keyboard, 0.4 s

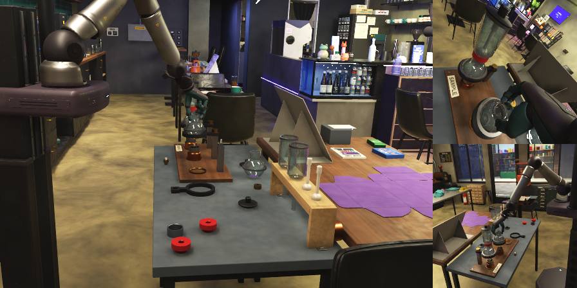R -80 343 1721, 0 100 1, 70 0 71, 36, tips 15 22 124, 23 73 125, 6 73 125, -10 43 56, -22 42 51. Base. Camera 544, 1 26 97, 100 -3 0

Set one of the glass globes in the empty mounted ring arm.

> a1 f8 thumb -1 -14 2 index 1 7 1 middle 0 7 2
